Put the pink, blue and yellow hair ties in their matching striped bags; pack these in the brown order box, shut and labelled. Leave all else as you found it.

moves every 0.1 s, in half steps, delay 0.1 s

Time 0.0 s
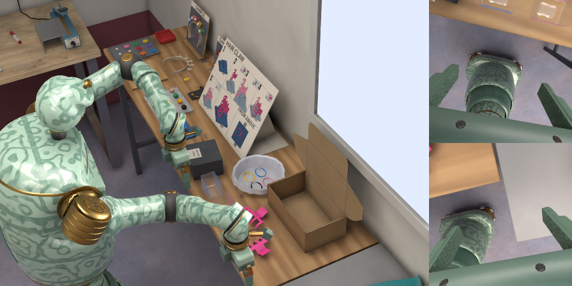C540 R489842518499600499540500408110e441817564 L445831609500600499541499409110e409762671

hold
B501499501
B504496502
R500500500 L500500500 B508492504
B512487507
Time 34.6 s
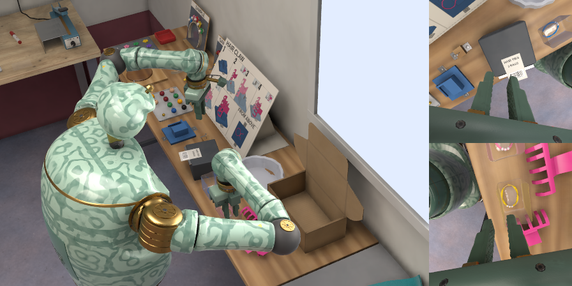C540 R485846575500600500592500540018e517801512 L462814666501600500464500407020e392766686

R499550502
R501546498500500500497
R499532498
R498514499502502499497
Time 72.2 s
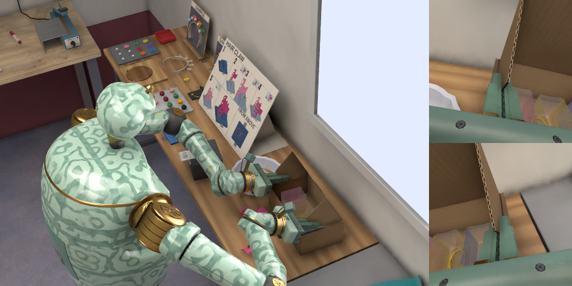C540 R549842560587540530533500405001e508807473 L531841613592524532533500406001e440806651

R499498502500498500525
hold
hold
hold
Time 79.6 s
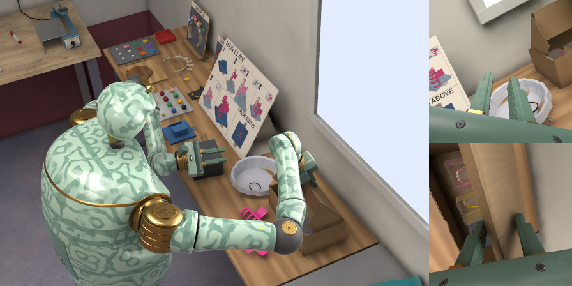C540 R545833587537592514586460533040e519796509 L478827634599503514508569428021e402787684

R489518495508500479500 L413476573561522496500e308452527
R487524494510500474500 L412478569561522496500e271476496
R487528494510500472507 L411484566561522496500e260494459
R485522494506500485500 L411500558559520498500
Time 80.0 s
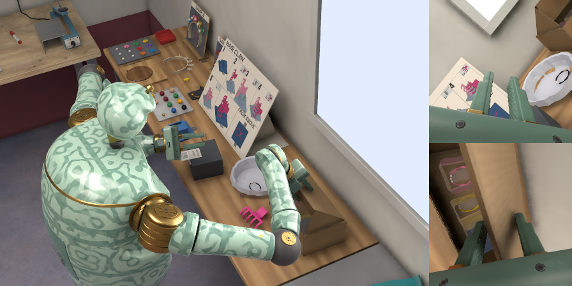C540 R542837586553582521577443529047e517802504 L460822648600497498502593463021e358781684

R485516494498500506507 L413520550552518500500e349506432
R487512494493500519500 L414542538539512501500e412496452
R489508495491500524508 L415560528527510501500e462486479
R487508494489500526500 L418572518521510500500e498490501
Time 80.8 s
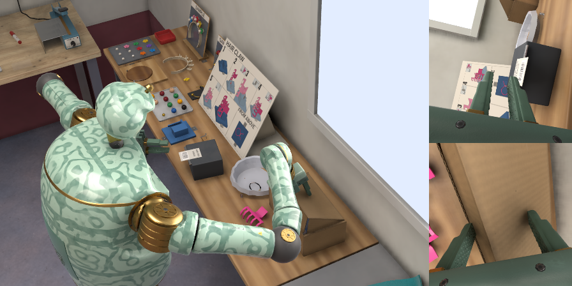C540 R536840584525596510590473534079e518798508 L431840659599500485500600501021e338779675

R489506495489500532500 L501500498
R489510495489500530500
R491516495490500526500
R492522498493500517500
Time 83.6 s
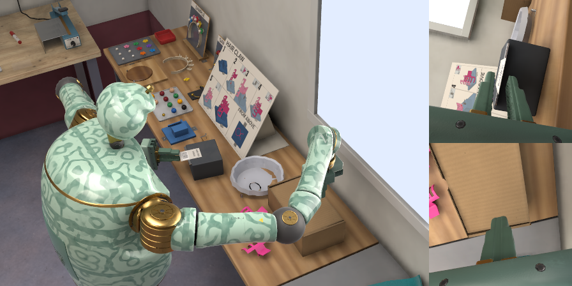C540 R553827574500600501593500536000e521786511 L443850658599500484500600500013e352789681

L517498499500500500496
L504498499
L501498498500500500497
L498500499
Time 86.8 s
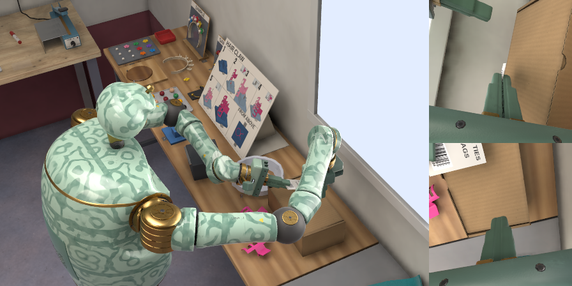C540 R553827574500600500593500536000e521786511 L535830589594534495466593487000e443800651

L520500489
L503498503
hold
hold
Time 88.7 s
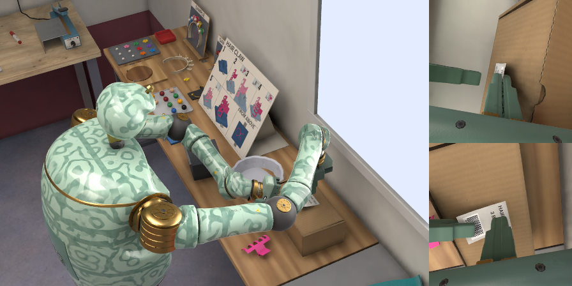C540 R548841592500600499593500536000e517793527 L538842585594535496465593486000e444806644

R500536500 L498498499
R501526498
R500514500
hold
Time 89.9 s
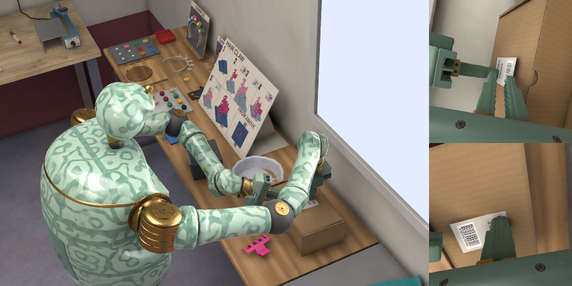C540 R548846592500600500593500536000e516796528 L528838587594535496465593487042e440806651

L460468555e465480559
L463464566e459472563
R499506498 L462462570e452466566
R497492497 L462460570e447464562
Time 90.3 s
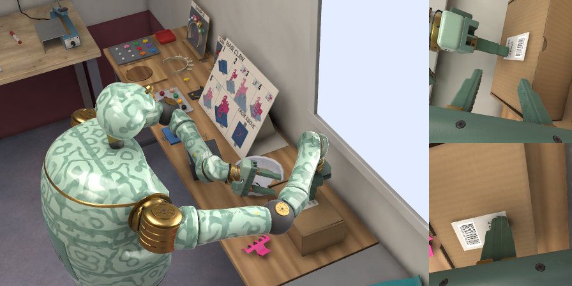C540 R548846592500600500593500536000e516796527 L520831599594535496465593487050e432801663

R493480496500500500515 L462460570e444462559
R479472492 L459458572e440460558
R465480486 L458460569e435460552
R461496483 L458460569e430460549
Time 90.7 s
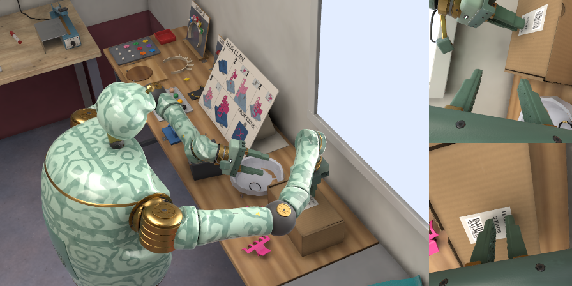C540 R544843590501600500593499536015e517795524 L512823614594535496465593487050e419793675

R467508484 L463462564e432462541
R478516490 L476476541
R490518497 L492490514
R498522499
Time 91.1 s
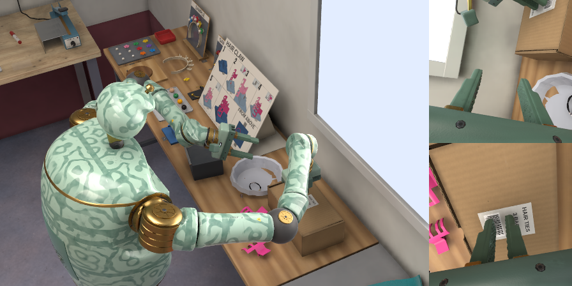C540 R540845588501600500593499536015e518797520 L506818623594535496465593487050e410787681

R500520500
hold
hold
R498510499 L502502501
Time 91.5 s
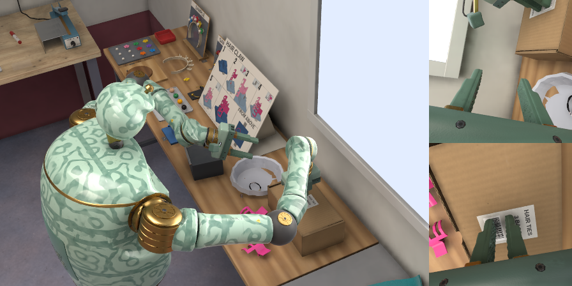C540 R540847588501600500593499536014e517798520 L506818623594535496465593487050e410787681

hold
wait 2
R499482498
R498452493499500502535
R496432478
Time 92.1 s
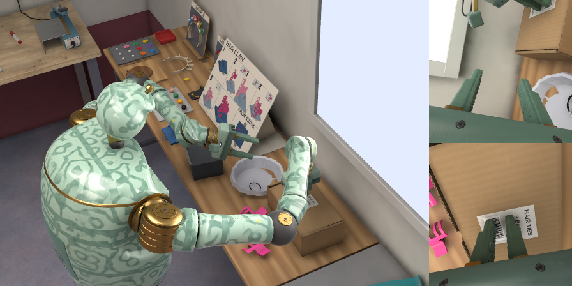C540 R540844588501600500593499536015e518795519 L507818623594535496465593487050e410788681

R488432455
R482432431
R481432414
R479430405
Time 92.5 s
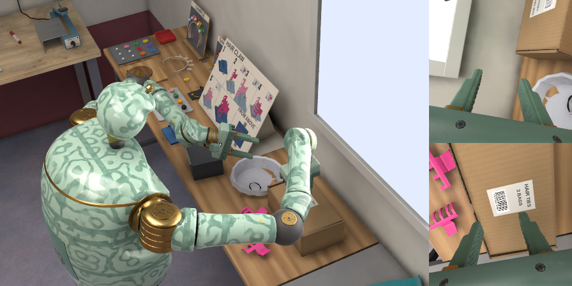C540 R537830578501600500593499536050e521787506 L507818623594535496465593487050e410787681

R478430402
R478430402498498501500
R480436409
R487458442
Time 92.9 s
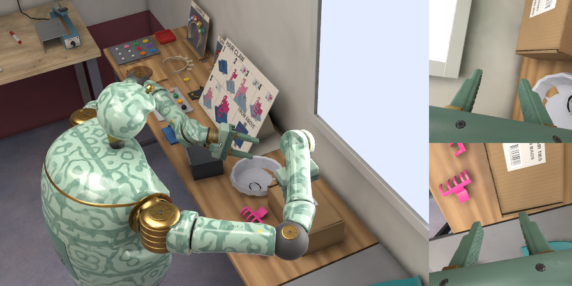C540 R533816558501600500593499536050e520777487 L506818623594535496465593487050e410787681

R494484477
hold
hold
hold
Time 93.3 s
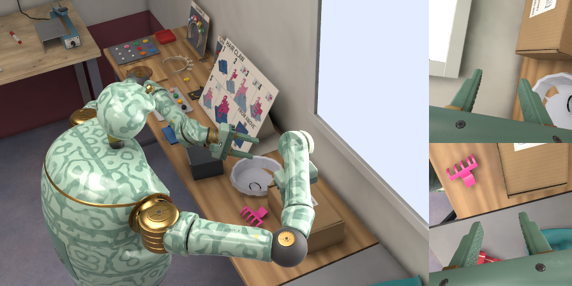C540 R532812553501600500593499537050e519775485 L507818623594535496465593487050e410787681

hold
hold
hold
hold
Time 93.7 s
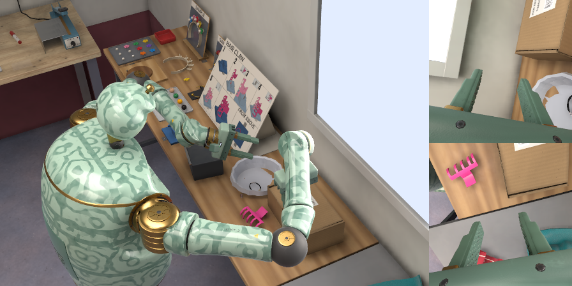C540 R532812553501600500593500536050e519775485 L507818623594535496465593487050e410787681

hold
hold
hold
hold
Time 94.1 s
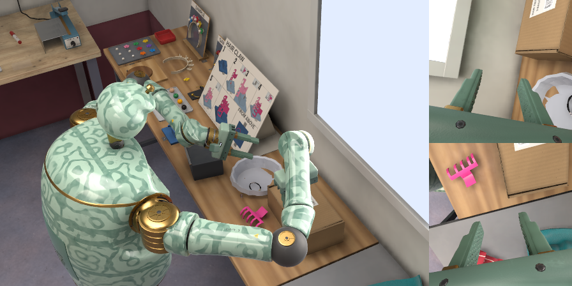C540 R532812553501600500593500536050e519775485 L507818623594535496465593487050e410787681

hold
hold
hold
hold
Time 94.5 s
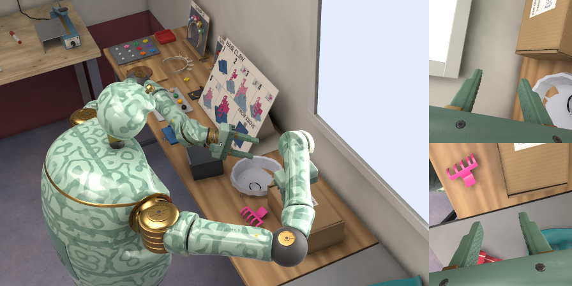C540 R532812553501600500593500536050e519775485 L507818623594535496465593487050e410787681

done
